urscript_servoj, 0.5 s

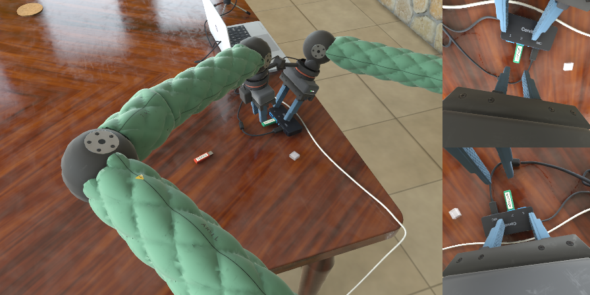R joints 80 26 -80 82 98 -75 -45, 884 21 793, -6 43 -90, 99 13 0, 52. L joints 100 35 -106 91 102 -71 -28, 862 104 821, 3 -17 -99, -99 -15 -1, 27. Torso joints 492. Camera 89 468 1600, 64 -21 -74, -31 -95 0
servoj([1.3960, 0.4607, -1.3987, 1.4233, 1.7057, -1.3123, -0.7931]) # right
rq_move(134) # right
servoj([1.7480, 0.6028, -1.8437, 1.5881, 1.7832, -1.2359, -0.4901]) # left
rq_move(193) # left
set_torso([0.492])

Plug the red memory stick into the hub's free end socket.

servoj([1.3855, 0.4580, -1.4087, 1.4228, 1.6935, -1.3029, -0.7950]) # right
servoj([1.8093, 0.7965, -1.8709, 1.7097, 1.7793, -1.2818, -0.4706]) # left
rq_move(158) # left
set_torso([0.489])
